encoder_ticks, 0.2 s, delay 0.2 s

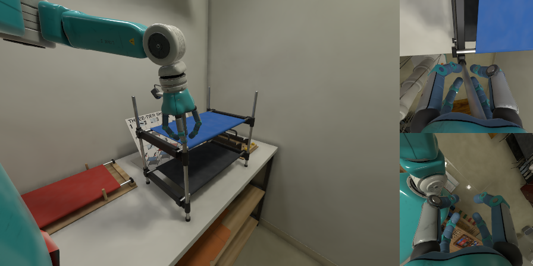R joints 146 66 -20 114 21 113 143, -81 -306 771, -1 -19 -98, -100 0 1, 40, tips 0 -27 123, 27 0 123, 0 27 123, -27 0 123. L joints 52 82 -59 127 -106 76 104, 388 347 333, 19 2 -98, 69 71 15, 24, tips 0 18 123, 20 0 123, 0 -19 123, -17 0 123. Torso joints 667. Base. Head 43 23. Camera 143 63 498, 67 63 -39, 68 -73 0
3707,2800,1823,3342,2291,3337,3674,40,0,-27,123,27,0,123,0,27,123,-27,0,123,2634,2981,1373,3491,844,2910,3230,24,0,18,123,20,0,123,0,-19,123,-17,0,123,667,0,0,2048,2536,2309

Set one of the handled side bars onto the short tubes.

3706,2800,1823,3342,2291,3336,3673,40,0,-27,123,27,0,123,0,27,123,-27,0,123,2639,2984,1377,3495,851,2915,3230,39,0,27,122,27,0,123,0,-27,123,-27,0,123,667,0,0,2048,2534,2310
